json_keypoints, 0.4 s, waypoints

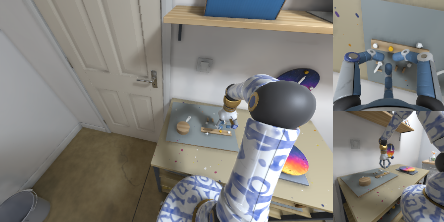R 512 -44 82, 1 -14 -99, 28 95 -13, 21, tips 0 -19 133, 16 9 132, -16 9 133. Base. Camera 16 171 685, 65 17 -74, 25 -97 0
{"arm": {"points": [511.1, -27.7, 200.8, 506.0, -63.7, 84.6, 517.6, -24.6, 79.3], "thumb": [0.0, -18.9, 132.7], "index": [16.3, 9.2, 132.4], "middle": [-15.7, 9.2, 132.7]}, "base": [0.0, 0.0, 0.000]}

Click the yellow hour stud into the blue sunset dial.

{"arm": {"points": [511.9, -43.3, 186.8, 504.5, -62.7, 66.9, 517.9, -24.6, 66.7], "thumb": [0.0, -19.0, 132.7], "index": [16.0, 9.4, 132.2], "middle": [-16.2, 9.5, 132.7]}}
